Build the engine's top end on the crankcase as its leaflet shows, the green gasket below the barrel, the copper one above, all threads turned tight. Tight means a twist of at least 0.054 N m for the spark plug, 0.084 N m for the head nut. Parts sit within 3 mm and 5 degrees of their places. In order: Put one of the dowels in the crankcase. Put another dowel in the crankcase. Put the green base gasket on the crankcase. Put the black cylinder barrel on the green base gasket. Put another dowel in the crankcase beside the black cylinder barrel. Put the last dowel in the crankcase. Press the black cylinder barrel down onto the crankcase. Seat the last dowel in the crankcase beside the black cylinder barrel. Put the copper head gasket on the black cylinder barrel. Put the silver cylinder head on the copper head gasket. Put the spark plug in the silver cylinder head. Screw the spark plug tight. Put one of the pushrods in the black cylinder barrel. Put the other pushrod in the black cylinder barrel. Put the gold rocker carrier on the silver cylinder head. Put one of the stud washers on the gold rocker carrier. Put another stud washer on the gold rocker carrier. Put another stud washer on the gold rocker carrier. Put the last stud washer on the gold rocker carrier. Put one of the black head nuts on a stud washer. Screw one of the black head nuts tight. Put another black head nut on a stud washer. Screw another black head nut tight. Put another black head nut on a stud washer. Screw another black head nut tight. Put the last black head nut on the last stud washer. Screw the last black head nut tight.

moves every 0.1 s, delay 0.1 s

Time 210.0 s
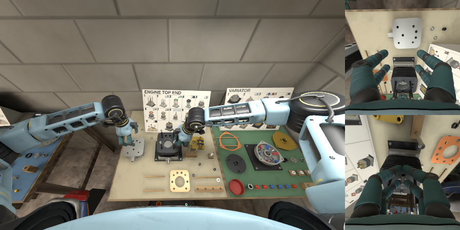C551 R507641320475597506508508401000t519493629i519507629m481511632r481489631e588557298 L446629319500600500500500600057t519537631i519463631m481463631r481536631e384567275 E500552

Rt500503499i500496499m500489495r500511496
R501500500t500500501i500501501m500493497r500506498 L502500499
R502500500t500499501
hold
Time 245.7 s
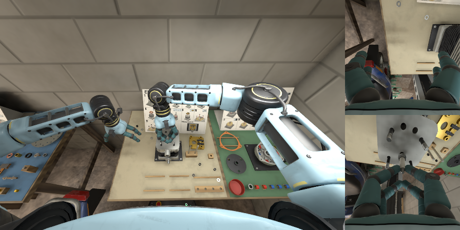C551 R493620312512593466596497527007t519489630i519512631m481505629r481494628e557556305 L436629319500600499600500501112t519577624i519423624m481423624r481577625e380562269 E500552

R501506498
R501506498
R501504498
hold
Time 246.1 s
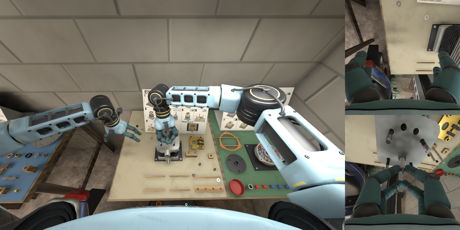C551 R493623312512593466596497527007t519489630i519512631m481505629r481494628e557557305 L436629319500600499600500500112t519577624i519423624m481423624r481577625e380562269 E500552

hold
hold
R499500498500524500500i500478489m500486492r500514493e510498500
R496500499500547500500
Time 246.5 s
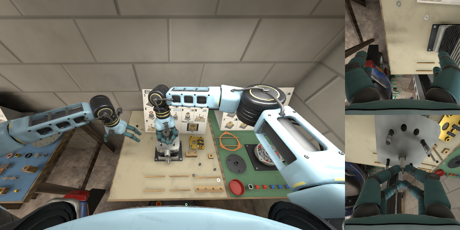C551 R493623312512593466597497526007t519489630i519512631m481505628r481494628e557558305 L436629318500600499600500501112t519577624i519423624m481423624r481577625e380562269 E500552

R495500500500565500500
R495500501500571500500
R495500502499573500500i500478488m500485492r500515492
R495499503499573501500
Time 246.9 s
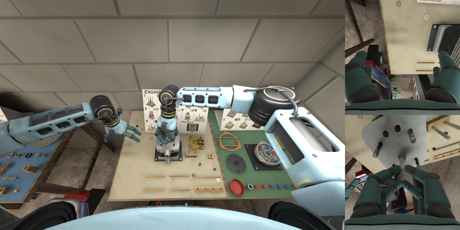C551 R490623313488594468590497457006t518489630i519512631m481505628r481494628e566557304 L436629319500600499600500501112t519577624i519423624m481423624r481577625e380562269 E500552

R496499505499574501500
R498499505500574501500
R499499506500574501500
R500500506499573501500
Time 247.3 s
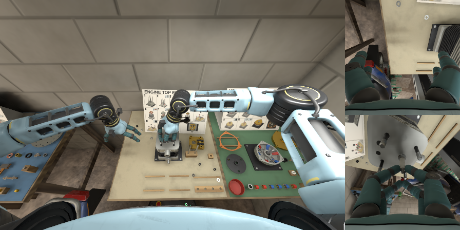C551 R488623315468594488528498404006t518489630i519511630m481505628r481494628e577556302 L436629319500600499600500501112t519577624i519423624m481423624r481577625e380562269 E500552

R502500506499573501500
R503500506499573501500
R505499505500574501500
R505499504501572501500e481503506
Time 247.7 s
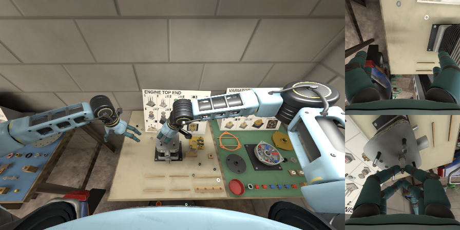C551 R489624318469594516449497414006t518489630i519511630m481505628r481494628e580552302 L436629319500600499600500501112t519577624i519423624m481423624r481577625e380562269 E500552

R505499503501562501500e480513505
R503499501501550501500e487552497
R503499500501541501500e487590483
R504499500501535501500t500512496i500481491m500487493r500513494e483608469
